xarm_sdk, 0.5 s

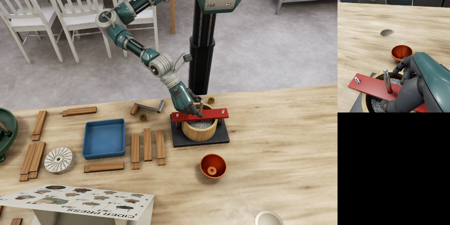R 533 -127 154, -3 62 -78, 100 3 -2, 40, tips 15 9 124, 15 84 126, 6 44 75, -10 40 66, -21 39 59. Base. Camera 1123 -265 903, -61 2 -79, 7 100 -3
arm.set_servo_cartesian([532.8, -126.5, 154.1, -178.6, -38.3, 91.0])
arm.set_gripper_position(352)
arm.move_thumb(15.0, 9.1, 124.3)
arm.move_index(15.3, 84.0, 125.5)
arm.move_middle(6.2, 43.9, 74.7)
arm.move_ring(-9.6, 39.9, 66.0)
arm.move_little(-21.4, 39.4, 59.2)
base.move(0.0, 0.0, 0.0)

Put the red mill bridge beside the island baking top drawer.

arm.set_servo_cartesian([532.5, -128.1, 116.6, -178.6, -38.4, 90.5])
arm.move_thumb(15.0, 9.4, 124.3)
arm.move_index(15.2, 83.3, 125.6)
arm.move_middle(6.2, 43.4, 74.4)
arm.move_ring(-9.6, 40.0, 65.3)
arm.move_little(-21.2, 39.4, 58.9)
